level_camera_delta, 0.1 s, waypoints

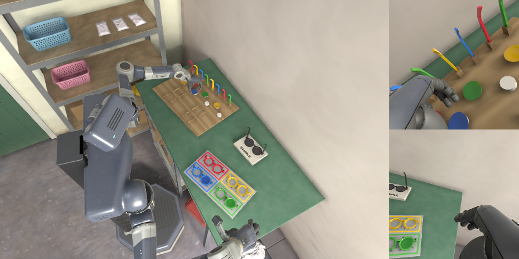R 162 966 197, -9 92 38, 95 -3 32, 96, tips 15 -12 123, 21 106 124, 4 106 125, -13 107 122, -28 104 102. L 5 1206 1124, 0 100 -1, -84 0 -54, 54, tips 15 -12 125, 24 -81 125, 6 -81 126, -10 -40 66, -21 -39 60. Base. Camera 1274, 0 83 55, 100 0 0

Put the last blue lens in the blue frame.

R500500499500500500500 L498510525501492500499t499500500m500500500l500500500 B500500500
